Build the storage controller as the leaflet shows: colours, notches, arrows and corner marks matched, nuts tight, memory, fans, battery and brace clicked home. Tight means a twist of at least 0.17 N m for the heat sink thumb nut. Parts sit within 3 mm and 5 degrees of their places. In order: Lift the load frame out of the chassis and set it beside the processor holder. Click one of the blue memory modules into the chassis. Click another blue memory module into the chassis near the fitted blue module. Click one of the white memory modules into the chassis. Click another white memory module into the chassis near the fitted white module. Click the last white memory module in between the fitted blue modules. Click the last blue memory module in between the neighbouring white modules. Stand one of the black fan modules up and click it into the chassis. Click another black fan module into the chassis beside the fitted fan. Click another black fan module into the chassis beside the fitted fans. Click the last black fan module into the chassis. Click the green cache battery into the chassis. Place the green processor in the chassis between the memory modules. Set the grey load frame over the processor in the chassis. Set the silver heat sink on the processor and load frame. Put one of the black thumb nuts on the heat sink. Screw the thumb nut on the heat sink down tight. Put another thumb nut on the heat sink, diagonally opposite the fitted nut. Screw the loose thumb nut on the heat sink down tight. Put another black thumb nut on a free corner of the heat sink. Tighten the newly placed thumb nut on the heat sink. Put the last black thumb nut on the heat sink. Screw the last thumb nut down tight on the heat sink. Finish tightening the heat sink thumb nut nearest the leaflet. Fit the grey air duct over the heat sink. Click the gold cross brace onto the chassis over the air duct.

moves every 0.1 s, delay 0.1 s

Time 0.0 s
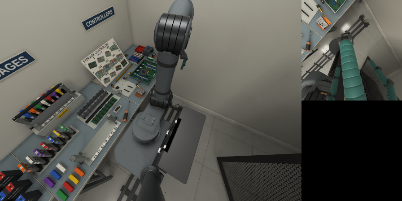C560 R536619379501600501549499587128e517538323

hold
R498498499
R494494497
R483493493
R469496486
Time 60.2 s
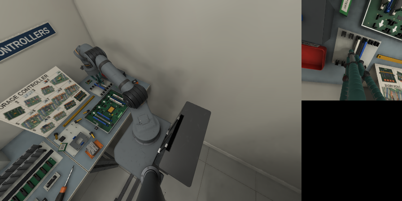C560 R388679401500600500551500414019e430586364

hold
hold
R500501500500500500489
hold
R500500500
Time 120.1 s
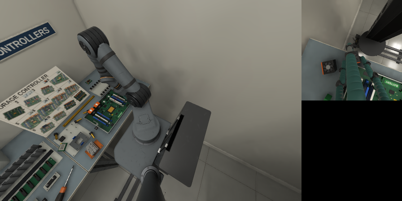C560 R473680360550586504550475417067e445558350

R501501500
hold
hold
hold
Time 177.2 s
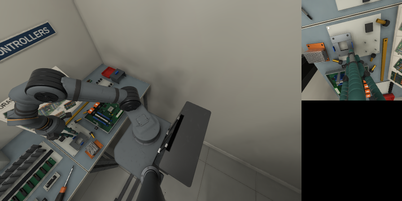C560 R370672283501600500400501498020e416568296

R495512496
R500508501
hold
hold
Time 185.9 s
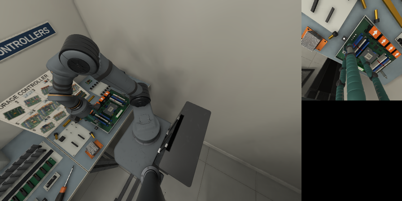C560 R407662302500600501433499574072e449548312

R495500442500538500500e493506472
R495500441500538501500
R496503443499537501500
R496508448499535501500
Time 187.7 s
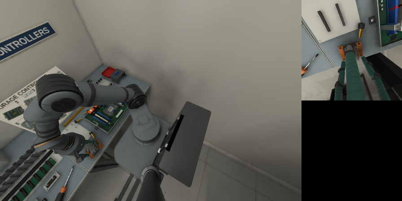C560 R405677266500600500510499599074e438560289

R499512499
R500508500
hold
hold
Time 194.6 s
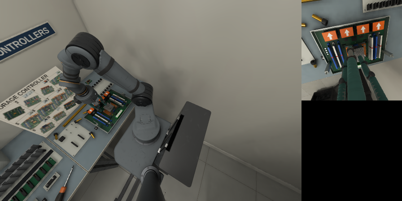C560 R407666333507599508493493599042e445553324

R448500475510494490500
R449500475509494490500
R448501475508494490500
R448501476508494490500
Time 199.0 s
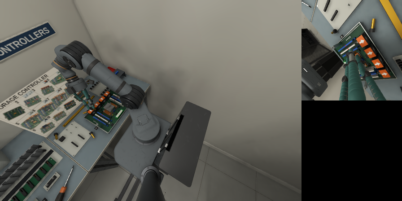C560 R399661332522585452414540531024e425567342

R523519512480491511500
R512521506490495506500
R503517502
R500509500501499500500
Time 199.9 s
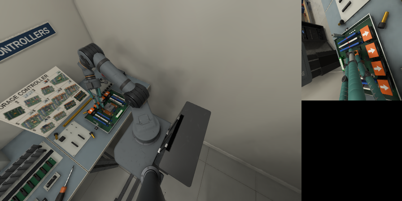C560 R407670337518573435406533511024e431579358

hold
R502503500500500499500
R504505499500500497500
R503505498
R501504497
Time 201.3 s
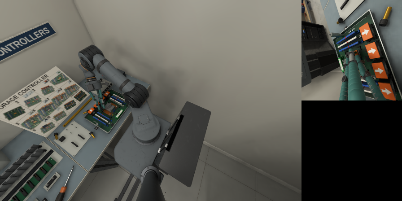C560 R408673336520573434407536511024e429581358

hold
hold
hold
hold
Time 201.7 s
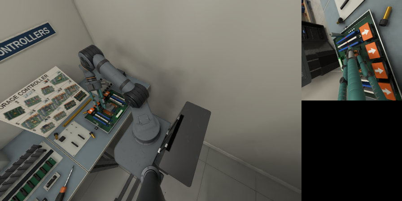C560 R408673336520573434407536511039e429581358

R500500500501500500500
R500500499504500501500
R501500498509500503500
R502499497516499505500
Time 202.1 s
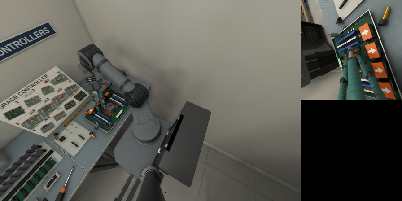C560 R409673336519577439407533513039e431577356

R502499496522499507500
R502499495525500508500
R502499496526500508500
R502499497526499507500
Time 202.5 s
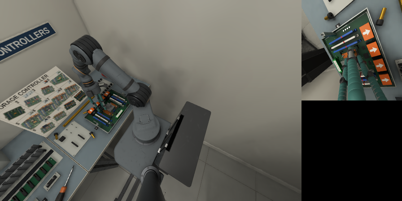C560 R409673334509595471404515522039e440559340

R502500498524499506500
R500500498519500505500
R499499499513500504500
hold
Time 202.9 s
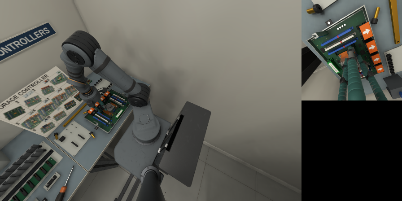C560 R409672333500600500403500523039e445552327

R500500500
R500501500500500500500
hold
R501500500
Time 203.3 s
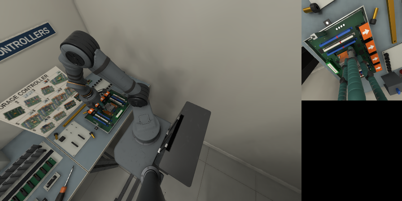C560 R409672332500600501403499523040e445551327

hold
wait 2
R499499500500500500490
R498498499500504500473
R499498499500522501500
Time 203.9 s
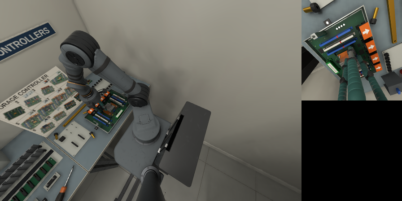C560 R409672332500600501403499523039e445551327

R500499500500540501500
R500500500500548500500
R501500500499550500500
R501500500500551500500
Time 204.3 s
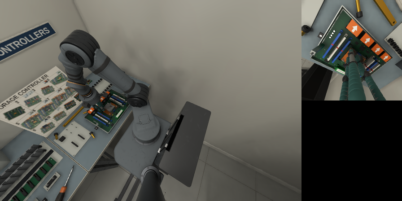C560 R409672332499600501426499568021e445551326

R501500500500551500491
R501500500500551500500
R500500500500550500500e501501500
R500500500500550500500
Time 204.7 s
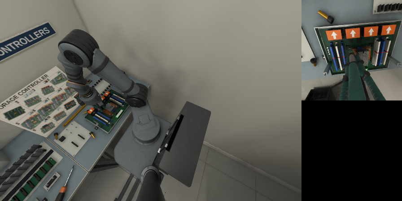C560 R409672332499600501495499600020e444550326

R500500500500550500500
R500500500500550500500
R500500500500550500500
R500500500500550500500
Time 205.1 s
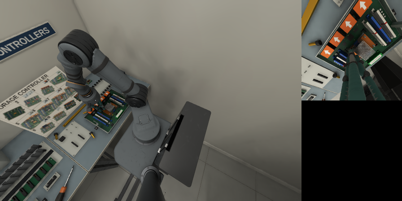C560 R409671332499600501566500575019e444550326

R500500500500551500500
R500500500500551500500
R500500500500551500500
R500500500500550500500
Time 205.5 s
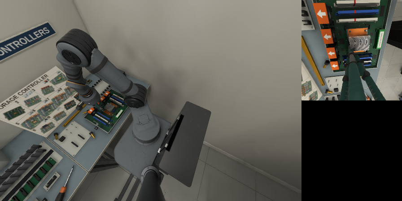C560 R409672332500600500600500508019e443550326

R500500500500549500500e501499500
R500500500501550500500
R500500500501550500500
R500500501500550500500
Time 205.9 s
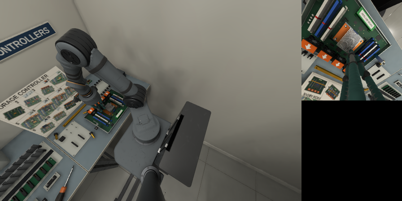C560 R409672332499600500578501437020e443550326

R500500501500547500500
R501500500500529500500
R501500500500510500500
hold
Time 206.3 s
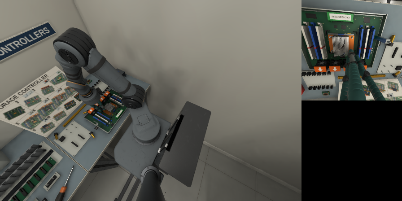C560 R409672332499600500526500403020e442549326

hold
R501500500500477500510
R501500501500454500500
R500500501500447500500
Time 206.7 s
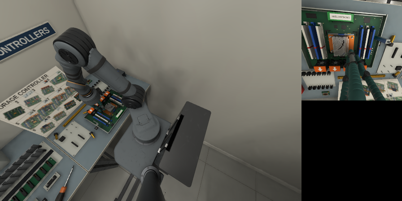C560 R409672332499600500537500407021e442549326

R499500500500447500500
R499500499500446500500e505503501
R500500500500446500500
R501500501500447500500
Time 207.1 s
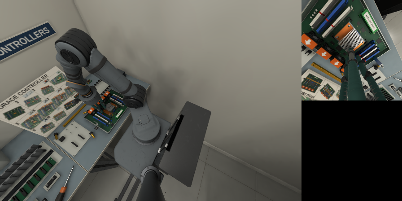C560 R409671332500600501596501473030e444550326

R500500500500447500500
R499500499500447500500
R500499500499447500500
R500500500499447500500
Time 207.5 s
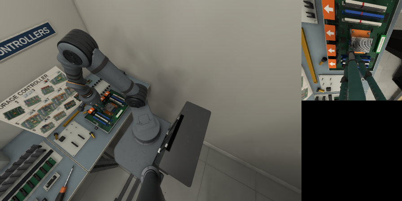C560 R409671332499600501586500551030e444550326

R500500500500446500500
R500500500500446500500
R500500500500447500500
R500500500500447500500
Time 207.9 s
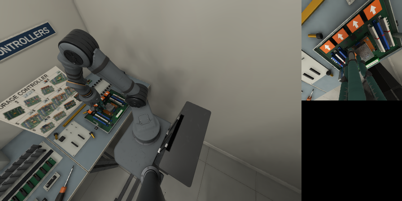C560 R409671332499600500521500598030e445550326

R500500500500446500500
R500500500500446499500
R500500500500446499500
R500500500500446500500
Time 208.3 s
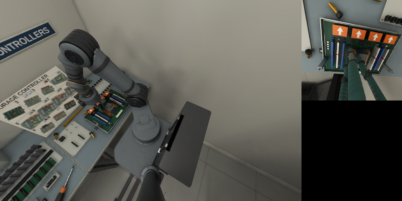C560 R409671332499600500452499588030e445550326

R500500500500447500500
R500500500500447500500
R500500500500455500482
R500500500500493500500
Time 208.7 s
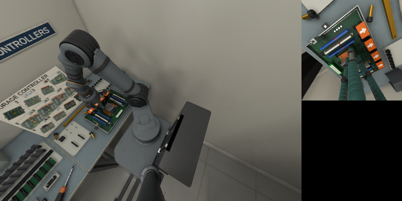C560 R409671332499600500401499516030e445551327

R500500500500533500500
R500500500500551500500e501502501
R500500501500554500500
R500500501500554500500
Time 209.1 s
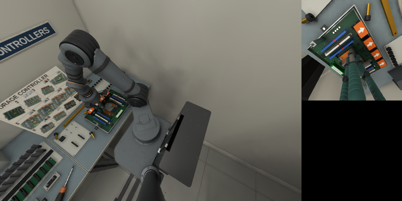C560 R409672332499600501419499558020e445551327

R500500501500554500500
R500500501500554500500
R500500501500554500500
R501500501500554500500
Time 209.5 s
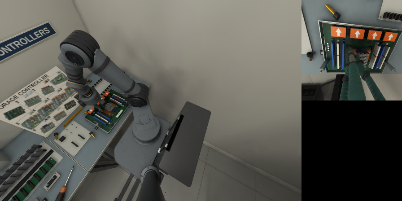C560 R409672332499600500478500597020e445551327

R501500501500554500500
R501500501500554500500
R501500501500555500500
R501500500500554500500
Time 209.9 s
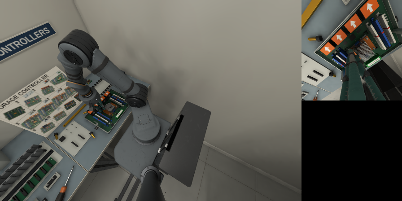C560 R409672332499600500565500576020e444550327

R501500500500554500500e502500500
R501500500500554500500
R501500500500555500500
R501500500500554500500
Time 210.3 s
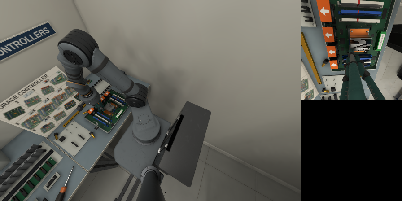C560 R409672332499600500600501504020e444550326

R501500500500553500500
R501500500500553500500
R501500500500554500500
R501500500500554500500
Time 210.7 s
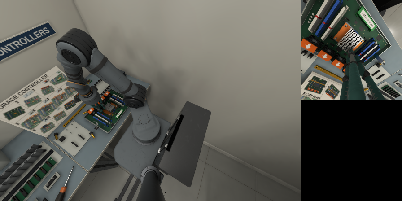C560 R409672332499600500578501437020e443550326

R501500500500550499500
R501500500500531499500
hold
hold
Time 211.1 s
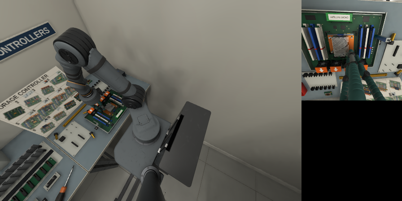C560 R409672332499600500521500402020e442549326

R501499499500500500500
hold
hold
R500499500500477499510
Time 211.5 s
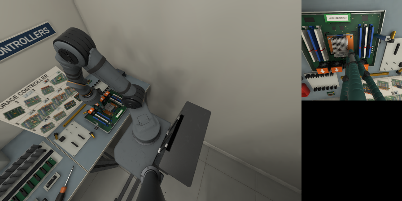C560 R409672332499600500520501402020e442549325

R500499500500454499509e505503502
R500500500500445500500
R501500500500445500500
R500500500500446500500
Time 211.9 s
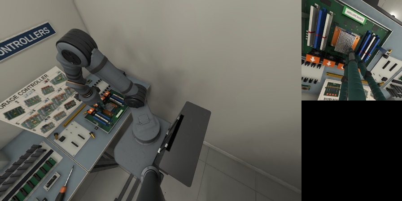C560 R409672332500600501575501434029e443550326

R499500500499446500500
R500500500499447500500
R500500500500446500500
R499500500500446500500
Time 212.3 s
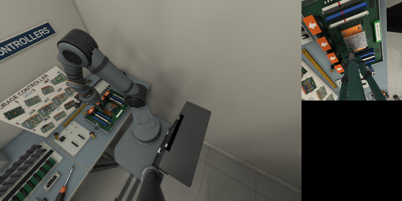C560 R409672332500600500600500500029e444550326

R499500500500446500500
R500500500500446500500
R501500500500446500500
R500500500499445500500
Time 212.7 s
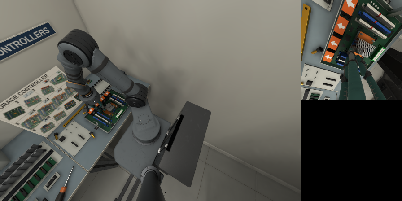C560 R409672332499600501568500574029e444550326

R500500500499446500500
R500500500500447500500
R500500500500446500500
R500500500500445499500
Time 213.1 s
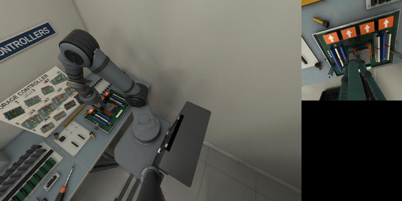C560 R409672332499600500492500600029e445550326

R500500500500446500500
R500500500500446500500
R500500500500446500500
R500500500500446500500
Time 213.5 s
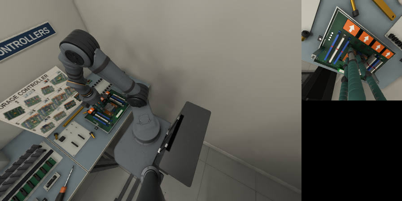C560 R409671332499600500421499561029e445551327

R500500500500454500483
R500500500500491500500
R500500500500533500500e502503501
R500500500501552500500
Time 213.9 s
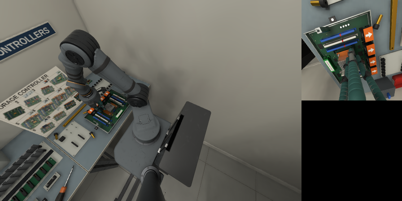C560 R409671332499600500402499520021e445551327

R501500500500555500500
R500500500500554500500
R500500500500554500500
R500500500500555500500
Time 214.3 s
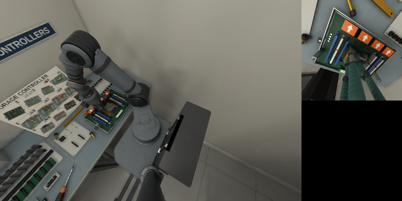C560 R409672332499600501448499585020e445551327

R500500500500554500500
R500500500500554500500
R500500500500554500500
R500500500500554500500
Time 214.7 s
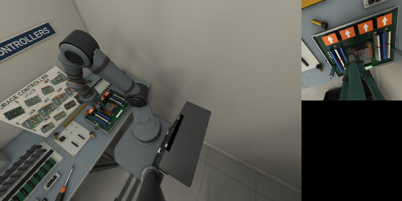C560 R409672332500600500518500598020e444551327

R500500500500554500500
R500500500500554500500
R500500500500554500500
R500500501501553500500
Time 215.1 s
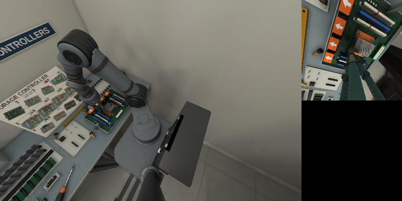C560 R409672332499600500585500553020e444550326

R500500501501554500500e503502500
R500500501500555500500
R500500501500554500500
R500500501501554500500
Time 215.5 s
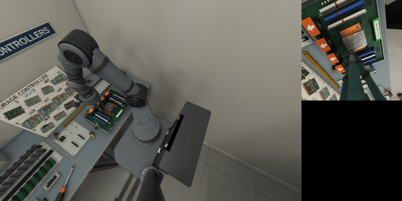C560 R409672332499600500597501475020e444550327

R501500501501554500500
R501500501501553500500
R501500501500550500500
R501499501500531500500
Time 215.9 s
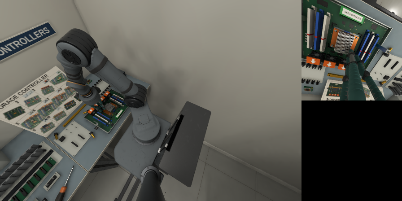C560 R409672332499600500538500408020e443550326

hold
hold
hold
R501499500500477500510
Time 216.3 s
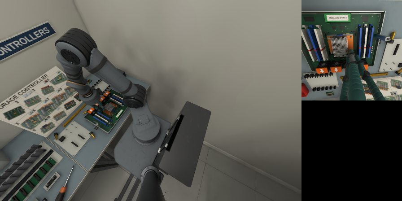C560 R409672332499600500521500402020e443549326

R501499500500454500509
R501500501500446500500
R500500500500446500500
R500500499500446500500
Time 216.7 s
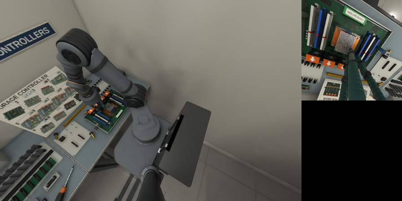C560 R409672332499600500576501434029e443550326

R500500500500446500500
R500500500500446500500
R500500500500446500500
R500500500500446500500
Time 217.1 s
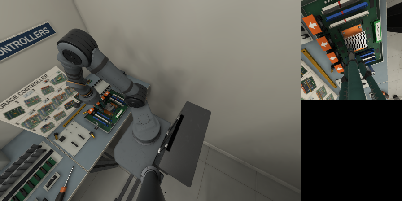C560 R409671332499600500599501512029e444550326

R500500500500446500500
R500500500500446500500
R500500500500446500500
R500500500500446500500
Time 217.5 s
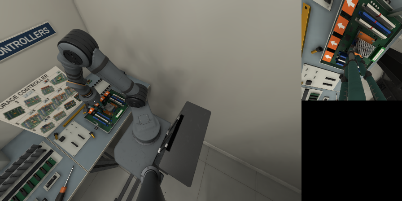C560 R409671332499600501567500574029e444550326

R500500500500446500500
R500500500500446500500
R500500500500446500500
R500500500500446499500
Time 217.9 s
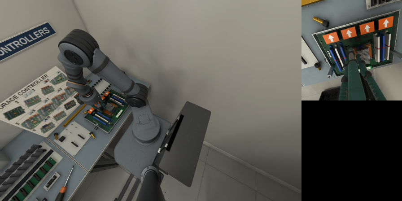C560 R409671332499600501481499598029e445550326

R500500500500446499500
R499500500500446500500
R500500500500447500500
R500500500500446500500
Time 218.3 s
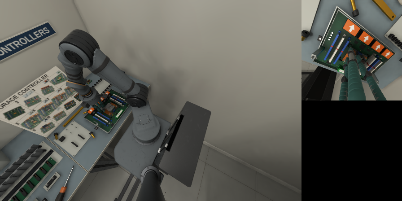C560 R409671332499600501415499553029e445551326

R500500500500453500483
R500500500500492500500e503503501
R500500500500533500500
R501500500500551500500
